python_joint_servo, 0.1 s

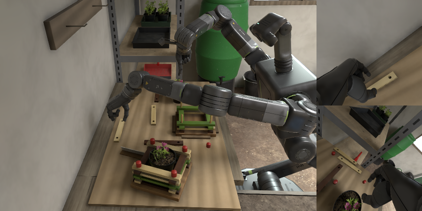R joints 151 28 -119 95 -72 114 -38, 502 -223 169, -1 1 -100, -1 -100 -1, 21, tips 15 22 124, 15 72 126, 7 43 74, -10 41 66, -22 40 59. L joints 121 6 -111 41 93 -58 37, 776 74 72, 0 1 -100, -100 3 0, 21, tips 15 -22 124, 15 -72 125, 7 -43 74, -10 -40 66, -21 -39 59. Torso joints 120. Base. Camera 564 981 709, 4 -85 -53, -100 -3 -2
right.servo_j([2.638, 0.483, -2.075, 1.665, -1.253, 1.989, -0.656])
right.gripper.move(0.021)
right.move_thumb(0.015, 0.022, 0.124)
right.move_index(0.015, 0.072, 0.126)
right.move_middle(0.007, 0.043, 0.074)
right.move_ring(-0.010, 0.041, 0.066)
right.move_little(-0.022, 0.040, 0.059)
left.servo_j([2.116, 0.104, -1.936, 0.723, 1.622, -1.018, 0.645])
left.gripper.move(0.021)
left.move_thumb(0.015, -0.022, 0.124)
left.move_index(0.015, -0.072, 0.125)
left.move_middle(0.007, -0.043, 0.074)
left.move_ring(-0.010, -0.040, 0.066)
left.move_little(-0.021, -0.039, 0.059)
torso.move(0.120)
base.move(0.000, 0.000, 0.000)

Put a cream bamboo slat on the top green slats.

right.servo_j([2.622, 0.593, -2.118, 1.680, -1.365, 1.966, -0.743])
right.move_middle(0.006, 0.043, 0.074)
right.move_little(-0.021, 0.039, 0.060)
left.move_thumb(0.015, -0.021, 0.124)
left.move_index(0.015, -0.073, 0.125)
